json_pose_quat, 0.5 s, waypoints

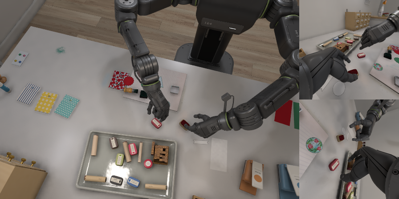R 664 -169 64, 51 -16 -85, 31 95 0, 27, tips 13 11 105, 13 66 105, 6 37 61, -8 34 54, -18 33 49. L 645 -35 65, -33 -57 -75, -87 50 0, 26, tips 13 -12 105, 13 -65 106, 5 -36 62, -9 -34 55, -18 -32 49. Camera 921 -96 797, -39 -14 -91, -30 95 -2
{"right": {"position": [0.664, -0.169, 0.064], "rotation": [0.274, 0.150, 0.949, -0.042], "gripper": 0.027, "thumb": [0.013, 0.011, 0.105], "index": [0.013, 0.066, 0.105], "middle": [0.006, 0.037, 0.061], "ring": [-0.008, 0.034, 0.054], "little": [-0.018, 0.033, 0.049]}, "left": {"position": [0.645, -0.035, 0.065], "rotation": [0.304, 0.469, -0.810, 0.177], "gripper": 0.026, "thumb": [0.013, -0.012, 0.105], "index": [0.013, -0.065, 0.106], "middle": [0.005, -0.036, 0.062], "ring": [-0.009, -0.034, 0.055], "little": [-0.018, -0.032, 0.049]}}

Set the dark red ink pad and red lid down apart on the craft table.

{"right": {"position": [0.644, -0.189, 0.120], "rotation": [0.275, 0.152, 0.949, -0.035], "gripper": 0.034, "thumb": [0.013, 0.007, 0.105], "index": [0.013, 0.071, 0.105], "middle": [0.006, 0.037, 0.063], "ring": [-0.008, 0.034, 0.056], "little": [-0.018, 0.033, 0.051]}, "left": {"position": [0.625, -0.014, 0.121], "rotation": [0.305, 0.468, -0.810, 0.177], "gripper": 0.024, "thumb": [0.013, -0.013, 0.105], "middle": [0.005, -0.037, 0.062], "little": [-0.018, -0.032, 0.050]}}
